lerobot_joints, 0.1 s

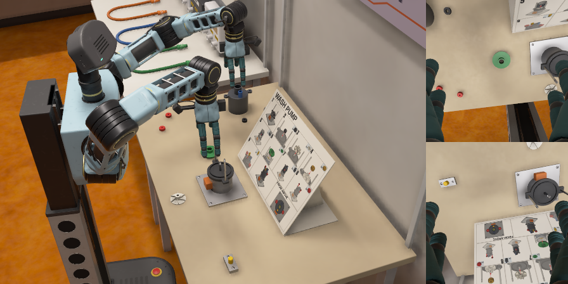R joints -10 147 38 109 -32 85 132, 371 -183 352, 0 1 -100, 0 100 1, 112, tips 19 -66 131, 19 66 131, -19 66 131, -19 -66 131. L joints 106 34 -76 77 -81 115 -43, 510 181 331, 0 1 -100, 0 -100 -1, 112, tips 19 66 131, 19 -66 131, -19 -66 131, -19 66 131. Torso joints 705. Base. Camera 259 -1359 1277, 8 78 -62, 99 -14 -4
{"right_j1.pos": -10.2, "right_j2.pos": 146.5, "right_j3.pos": 38.5, "right_j4.pos": 109.5, "right_j5.pos": -32.4, "right_j6.pos": 85.0, "right_j7.pos": 132.5, "right_grip.pos": 100, "right_thumb_x.pos": 18.6, "right_thumb_y.pos": -65.9, "right_thumb_z.pos": 131.2, "right_index_x.pos": 18.6, "right_index_y.pos": 65.7, "right_index_z.pos": 131.2, "right_middle_x.pos": -18.6, "right_middle_y.pos": 65.7, "right_middle_z.pos": 131.2, "right_ring_x.pos": -18.6, "right_ring_y.pos": -65.7, "right_ring_z.pos": 131.2, "left_j1.pos": 106.0, "left_j2.pos": 34.1, "left_j3.pos": -76.0, "left_j4.pos": 77.2, "left_j5.pos": -81.3, "left_j6.pos": 115.1, "left_j7.pos": -43.3, "left_grip.pos": 100, "left_thumb_x.pos": 18.6, "left_thumb_y.pos": 66.1, "left_thumb_z.pos": 131.0, "left_index_x.pos": 18.6, "left_index_y.pos": -66.1, "left_index_z.pos": 131.0, "left_middle_x.pos": -18.6, "left_middle_y.pos": -66.1, "left_middle_z.pos": 131.0, "left_ring_x.pos": -18.6, "left_ring_y.pos": 66.1, "left_ring_z.pos": 131.0, "t1.pos": 705.0, "forward.pos": 0.0, "left.pos": 0.0, "turn_left.pos": 0.0}

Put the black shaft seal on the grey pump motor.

{"right_j1.pos": -10.5, "right_j2.pos": 147.1, "right_j3.pos": 38.8, "right_j4.pos": 109.2, "right_j5.pos": -32.2, "right_j6.pos": 84.9, "right_j7.pos": 132.7, "right_grip.pos": 100, "right_thumb_x.pos": 18.6, "right_thumb_y.pos": -65.8, "right_thumb_z.pos": 131.2, "right_index_x.pos": 18.6, "right_index_y.pos": 65.7, "right_index_z.pos": 131.2, "right_middle_x.pos": -18.6, "right_middle_y.pos": 65.7, "right_middle_z.pos": 131.2, "right_ring_x.pos": -18.6, "right_ring_y.pos": -65.7, "right_ring_z.pos": 131.2, "left_j1.pos": 105.9, "left_j2.pos": 34.5, "left_j3.pos": -76.0, "left_j4.pos": 77.2, "left_j5.pos": -81.3, "left_j6.pos": 115.0, "left_j7.pos": -43.7, "left_grip.pos": 100, "left_thumb_x.pos": 18.6, "left_thumb_y.pos": 66.1, "left_thumb_z.pos": 131.0, "left_index_x.pos": 18.6, "left_index_y.pos": -66.1, "left_index_z.pos": 131.0, "left_middle_x.pos": -18.6, "left_middle_y.pos": -66.1, "left_middle_z.pos": 131.0, "left_ring_x.pos": -18.6, "left_ring_y.pos": 66.2, "left_ring_z.pos": 131.0, "t1.pos": 705.0, "forward.pos": -1.0, "left.pos": -2.6, "turn_left.pos": -0.1}
